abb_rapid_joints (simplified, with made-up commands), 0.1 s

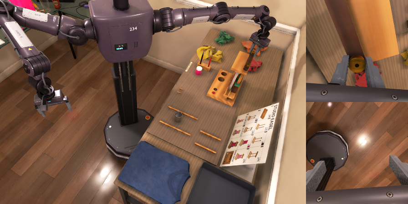R joints 12 118 -19 129 -68 17 125, 321 -400 1159, 0 0 -100, 0 -100 0, 110. L joints -49 98 -64 19 62 63 -98, 153 839 1123, 0 0 -100, -95 -33 0, 27. Torso joints 900. Base. Camera 999 -154 2000, -57 21 -80, 30 95 3
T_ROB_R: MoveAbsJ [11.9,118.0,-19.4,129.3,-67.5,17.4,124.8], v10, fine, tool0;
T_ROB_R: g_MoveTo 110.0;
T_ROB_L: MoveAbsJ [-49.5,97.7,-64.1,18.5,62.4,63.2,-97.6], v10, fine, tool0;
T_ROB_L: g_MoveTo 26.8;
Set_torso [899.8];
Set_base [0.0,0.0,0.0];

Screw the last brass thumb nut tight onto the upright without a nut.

T_ROB_R: MoveAbsJ [12.0,118.0,-19.5,129.3,-67.5,17.4,124.8], v10, fine, tool0;
T_ROB_L: MoveAbsJ [-49.8,97.3,-63.5,17.8,62.9,63.7,-102.0], v30, fine, tool0;
T_ROB_L: g_MoveTo 0.0;
Set_base [0.0,0.1,0.0];
